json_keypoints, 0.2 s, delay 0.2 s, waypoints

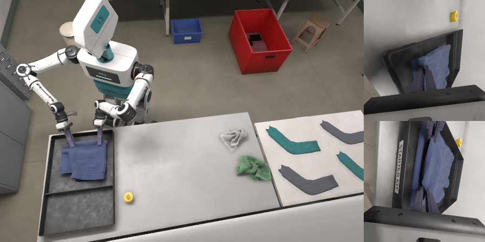R 533 -119 45, 60 45 -66, 62 26 74, 8. L 467 40 44, 74 13 -65, 61 25 75, 7. Base. Camera 848 620 1429, -45 -6 -89, -27 96 7
{"right": {"points": [460.8, -173.1, 123.4, 524.5, -122.6, 34.0, 542.0, -115.3, 55.2]}, "left": {"points": [377.8, 24.0, 122.7, 475.5, 43.6, 54.3, 458.7, 36.7, 33.8]}, "base": [0.0, 0.0, 0.000]}

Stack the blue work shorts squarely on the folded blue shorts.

{"right": {"points": [460.8, -173.7, 122.4, 520.1, -126.1, 26.8, 548.6, -114.3, 61.5]}, "left": {"points": [377.2, 25.3, 124.3, 480.4, 47.6, 62.7, 451.8, 36.0, 28.1]}}
